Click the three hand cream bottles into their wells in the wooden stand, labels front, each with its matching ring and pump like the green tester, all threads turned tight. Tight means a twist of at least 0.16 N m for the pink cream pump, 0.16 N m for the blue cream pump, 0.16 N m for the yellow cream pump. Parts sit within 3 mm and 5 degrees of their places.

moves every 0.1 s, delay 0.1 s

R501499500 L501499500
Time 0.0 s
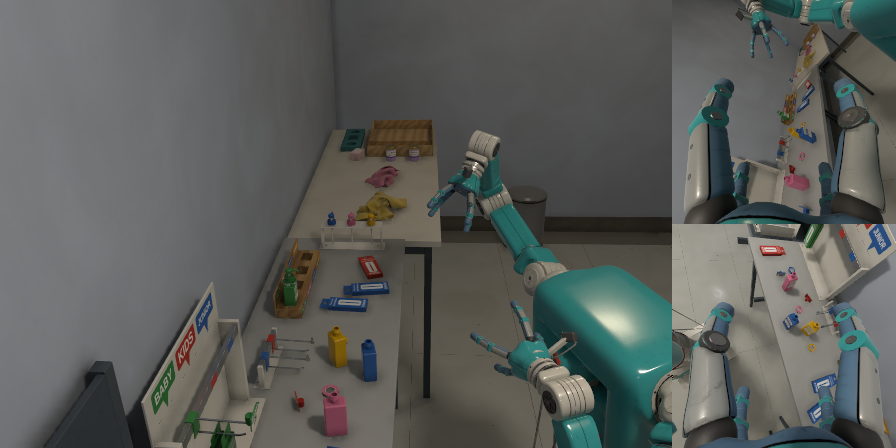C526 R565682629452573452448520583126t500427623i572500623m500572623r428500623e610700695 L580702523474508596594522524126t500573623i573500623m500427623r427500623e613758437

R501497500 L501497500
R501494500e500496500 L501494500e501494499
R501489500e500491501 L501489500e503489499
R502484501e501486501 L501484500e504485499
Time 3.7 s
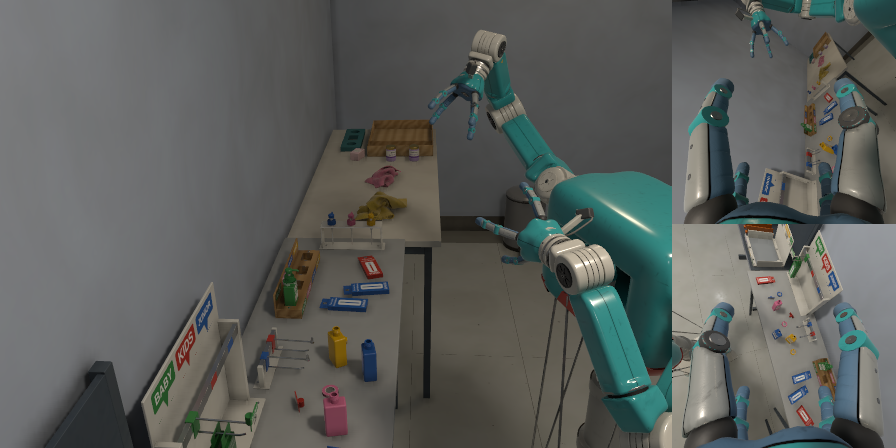C526 R565618629452573452448520583126t500427623i573500623m500572623r427500623e615632696 L580637523474508596595522524126t500573623i573500623m500427623r427500623e619690436

Ri506500497r494500497 L501498500
Ri512500494r488500494
Ri515500491r485500491
Ri515500491r485500491
Ri513500491r487500491
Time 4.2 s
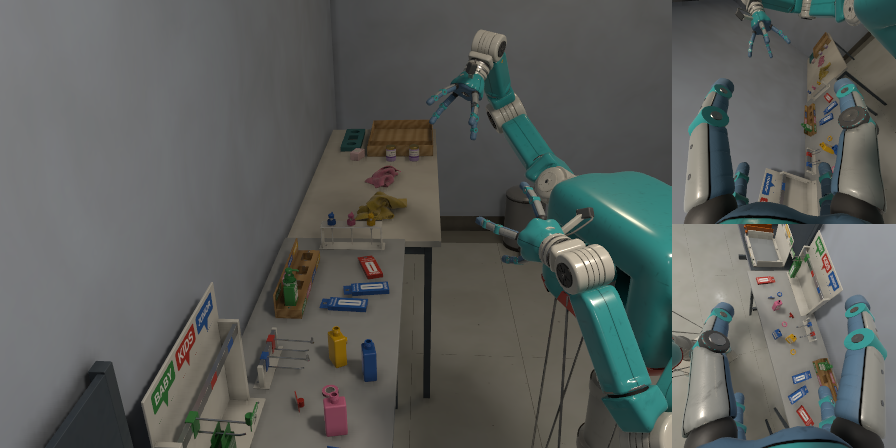C526 R565617629452573452448520583126t500427623i586500616m500572623r414500616e615632696 L580637523474508596595522524126t500573623i573500623m500427623r427500623e619690436

Ri509500493r491500493
Ri506500495r494500495
hold
R498502500499502500500t500507500m500494500
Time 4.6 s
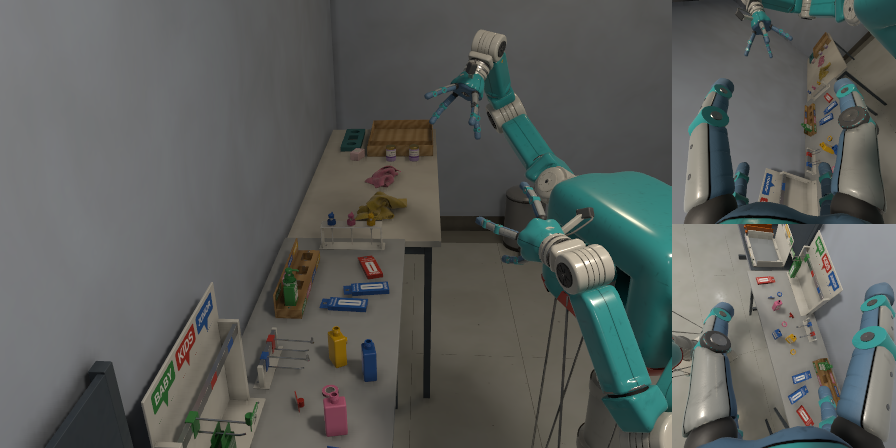C526 R565617629452573452448520583126t500427623i596500609m500572623r404500609e615632696 L580637523474508596595522524126t500573623i573500623m500427623r427500623e619690436

R490510500497505498500t500512500m500488500
R480521499494509495500t500512500
R468532498491515492500t500510499m500490499
R461540498488521489500t500507500m500490500
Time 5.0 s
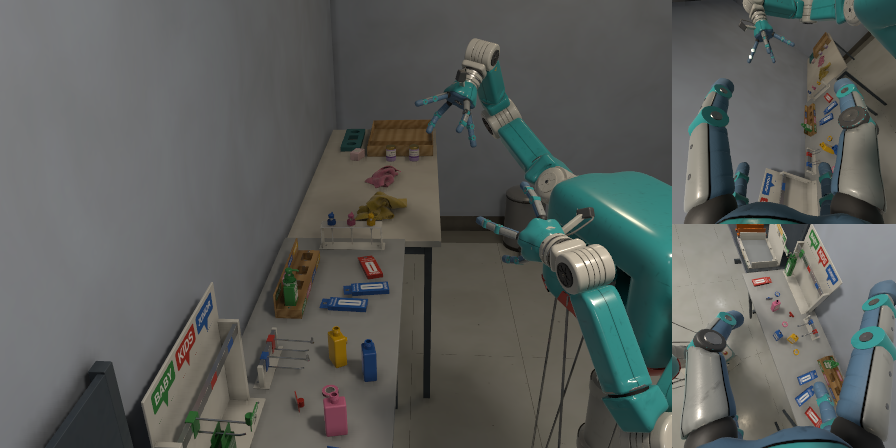C526 R557626629451573453461530587106t500440623i597500608m500560623r403500608e610638697 L580637523474508596595522524126t500573623i573500623m500427623r427500623e619690436

R459544498485525488500t500505500m500489500
R459545498482527487500t500505500m500488500
R460547498481529486500t500505500m500491500
R462548499480531486500t500507500m500496500e496512501
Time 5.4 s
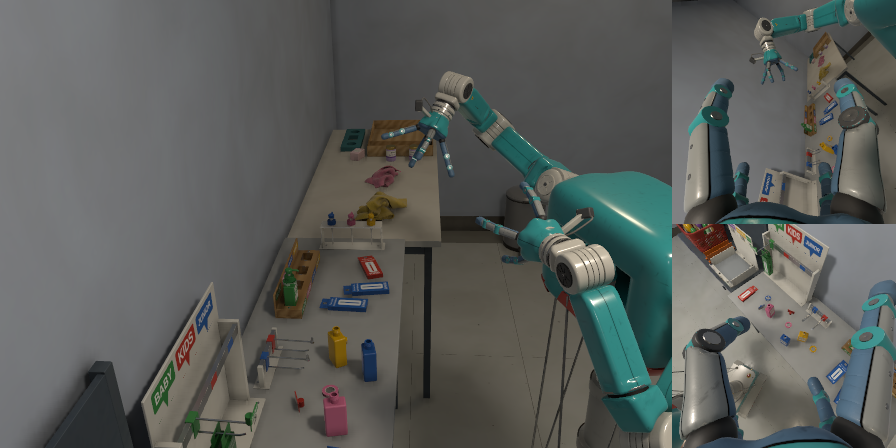C526 R539647628447572455505555583087t500447623i597500608m500548623r403500608e607646698 L580637523474508596595522524126t500573623i573500623m500427623r427500623e619690436

R464549499479532486500t500508500m500497500e496511501
R466551499477533485500t500505500i499500501m500486498r501500501e493513500
R469552499476533485500t500497500i499500500m500499500r501500500
R472554498476534486500t500501500m500501500
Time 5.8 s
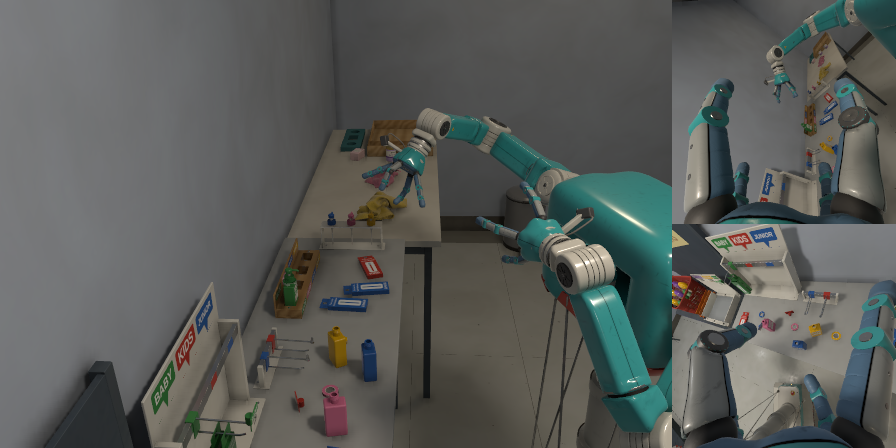C526 R524669627443571458552570548073t500453623i596500609m500539623r404500609e604652698 L580637523474508596594522524126t500573623i573500623m500427623r427500623e619690436

R474556499476534486500t500502500
R477557499475534486500
R480558499474534486500i502500498r498500498
R484559499474533487500i502500498r498500498
